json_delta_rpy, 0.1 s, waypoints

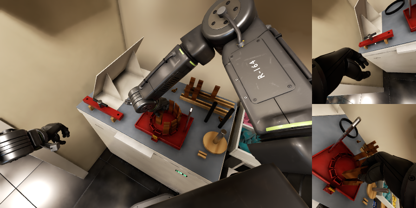R 459 -138 195, -17 -12 -98, 70 -71 -4, 10, tips 13 28 105, 20 51 105, 6 51 105, -8 36 47, -18 35 43. L 452 261 193, 0 0 -100, -98 18 0, 14, tips 12 -26 104, 20 -53 105, 6 -53 106, -9 -33 56, -18 -33 50. Base. Head -17 52. Camera 126 -19 721, 58 -18 -79, -29 -96 0

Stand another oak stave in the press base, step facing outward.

{"right": {"position": {"x": -16.4, "y": 10.7, "z": -41.5}, "rotation": {"roll": -3.0, "pitch": -1.1, "yaw": 0.0}, "grip": 0.00, "thumb": {"thumb_x": 0.3, "thumb_y": 9.7, "thumb_z": -2.9}, "index": {"index_x": -1.0, "index_y": -4.0, "index_z": -2.0}, "middle": {"middle_x": -0.7, "middle_y": -5.8, "middle_z": -1.9}, "ring": {"ring_x": -0.1, "ring_y": 0.1, "ring_z": -0.3}, "little": {"little_x": 0.2, "little_y": 0.0, "little_z": 0.0}}, "left": {"position": {"x": -0.1, "y": -0.2, "z": 0.1}, "grip": 0.19, "thumb": {"thumb_x": -0.4, "thumb_y": 0.8, "thumb_z": 0.5}, "middle": {"middle_x": 0.0, "middle_y": 0.1, "middle_z": 0.0}, "ring": {"ring_x": -0.1, "ring_y": 0.1, "ring_z": 0.0}, "little": {"little_x": -0.5, "little_y": -0.1, "little_z": -0.8}}, "base": {"forward": -0.1, "left": 0.0, "turn_left": 0.0}, "head": {"pan": 0.2, "tilt": 0.0}}
